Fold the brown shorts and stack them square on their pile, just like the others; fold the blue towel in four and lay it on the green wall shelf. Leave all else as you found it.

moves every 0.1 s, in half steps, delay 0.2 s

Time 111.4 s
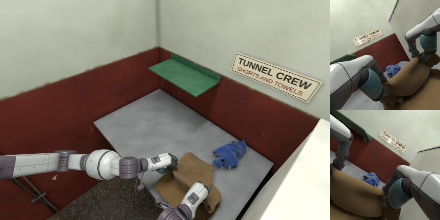C542 R544705331542583537563444554003t521539654i531562655m506564655e440734224 L512705362553583518426556461003t520460653i526437655m506437654e359713376

R482514485504500495500 L484514487504500495500e479516491
R481514484505500494500 L481514484503498493500e478516489
R483516483505500494500 L480518482504498492500e474520484
R483518483507500493500 L480518482506498491500
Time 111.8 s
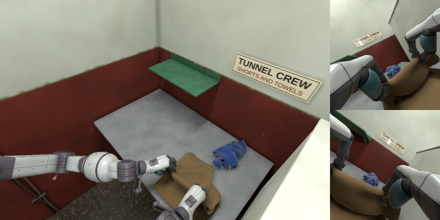C542 R542707329544581539562441553003t521540654i531562655m506564655e437735221 L510707360556581520428559463003t520460653i526437655m506437654e357715375

R480520482507500493500 L480520482506498491500
R477520482506500491500 L480520482506498491500
R479520483506500491500 L480522482506498491500
R480522482507498493500 L480522482506498491500
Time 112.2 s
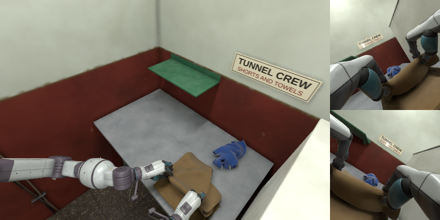C542 R538710325548577542559436550003t521540654i531562655m506564655e428737216 L506711357560576523432564464002t520460653i526437655m506437654e351720371

R483522483507498493500 L481520484506498491500
R484522484509500491500 L481520484506500491500
R485522486509500491500 L484520484504500492500
R486520488506500491500 L485520486504498492500e476516476
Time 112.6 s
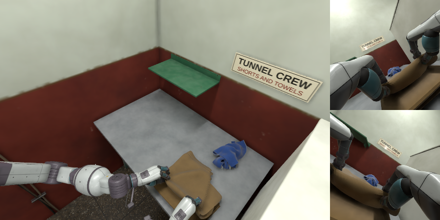C542 R534714322552572546555431547003t521540654i531562655m506564655e419737210 L503715354564571527437570466002t520460653i526437655m506437654e345725365

R488516489504500492500 L486518488504498492500e478514476
R489516491505500494500 L488516489504498492500e479514478
R491514491505500494500 L490514492503498493500
R493512493 L493512493504500495500
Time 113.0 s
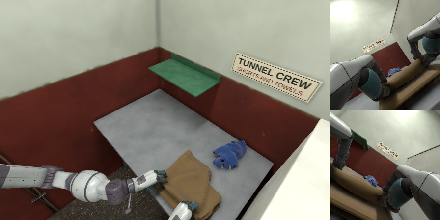C542 R531718320556567549551426544003t521540654i531562655m506564655e412737206 L500718351568567530441574468002t521460653i526437655m506437654e340728360

hold
R499502498502500499500
hold
hold
